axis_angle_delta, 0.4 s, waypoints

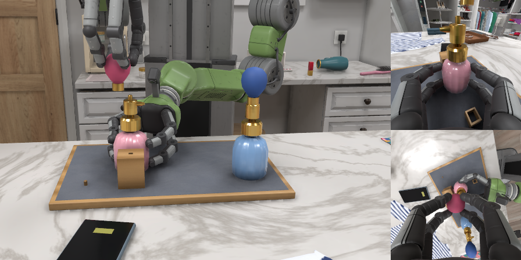R 575 -10 201, 1 0 -100, -99 10 -1, 14, tips 19 -14 146, 18 16 146, -18 15 146, -18 -16 146. L 550 4 45, 96 -11 -26, -11 -99 0, 49, tips 19 33 146, 18 -32 146, -18 -31 146, -18 33 146. Base. Camera 1190 195 297, -94 -13 -31, -14 99 1

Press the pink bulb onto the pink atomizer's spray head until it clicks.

right position: -1.7 1.4 -0.3; rotation: -0.20 0.98 0.04 0.5; gripper: 0.0; thumb: -0.1 1.7 -0.8; index: 0.0 -2.5 -1.2; middle: 0.0 -2.5 -1.2; ring: 0.0 2.5 -1.1
left position: -0.1 0.0 0.0; rotation: -0.81 -0.55 0.20 0.1; gripper: 3.4; thumb: -0.1 -2.2 -0.6; index: -0.1 3.4 -1.3; middle: -0.1 3.3 -1.2; ring: -0.1 -3.3 -1.0
base: 0.0 0.0 0.0
